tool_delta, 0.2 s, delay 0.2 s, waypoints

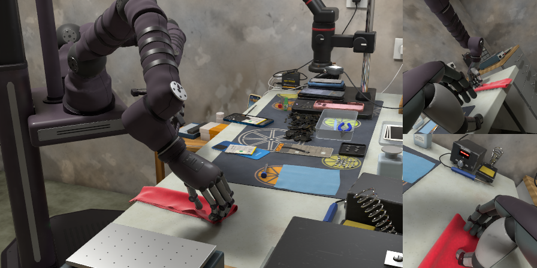R 1 546 1030, 12 97 21, 88 0 -48, 36, tips 15 17 139, 21 68 140, 4 68 140, -12 69 136, -27 71 120. L -117 490 1391, 7 74 -67, -18 67 72, 30, tips 15 -20 140, 21 -65 141, 4 -65 141, -13 -65 136, -27 -68 121. Camera 564, -1 34 94, 100 3 0

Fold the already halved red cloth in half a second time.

R514458466487494498499t500500500m500500500l500500500 L500500500t500499500i500500500m500500500r500500500l500500500
